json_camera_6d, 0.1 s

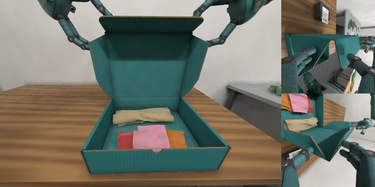R 181 -189 285, -84 43 32, -54 -72 -44, 63, tips 0 -44 146, 12 39 147, -12 35 147. L -126 -181 278, 77 52 37, 63 -69 -36, 79, tips 0 54 146, 12 -36 147, -12 -47 147. Base. Head 0 24. Camera 1073, 0 -91 -40
{"right": {"position": [0.181, -0.189, 0.285], "rotation": [-0.043, 0.540, -0.840, -0.538, -0.721, -0.436], "gripper": 0.063, "thumb": [0.000, -0.044, 0.146], "index": [0.012, 0.039, 0.147], "middle": [-0.012, 0.035, 0.147]}, "left": {"position": [-0.126, -0.181, 0.278], "rotation": [-0.065, -0.511, 0.857, 0.631, -0.687, -0.361], "gripper": 0.079, "thumb": [0.000, 0.054, 0.146], "index": [0.012, -0.036, 0.147], "middle": [-0.012, -0.047, 0.147]}, "base": [0.000, 0.000, 0.000], "head": [0.000, 0.416]}

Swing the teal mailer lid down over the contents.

{"right": {"position": [0.180, -0.185, 0.285], "rotation": [-0.035, 0.548, -0.836, -0.537, -0.716, -0.447], "gripper": 0.055, "thumb": [0.000, -0.033, 0.146], "index": [0.012, 0.043, 0.147], "middle": [-0.012, 0.030, 0.147]}, "left": {"position": [-0.123, -0.177, 0.276], "rotation": [-0.068, -0.502, 0.862, 0.610, -0.705, -0.362], "gripper": 0.070, "thumb": [0.000, 0.044, 0.146], "index": [0.012, -0.034, 0.146], "middle": [-0.012, -0.041, 0.147]}, "base": [0.000, 0.000, 0.000], "head": [0.000, 0.416]}
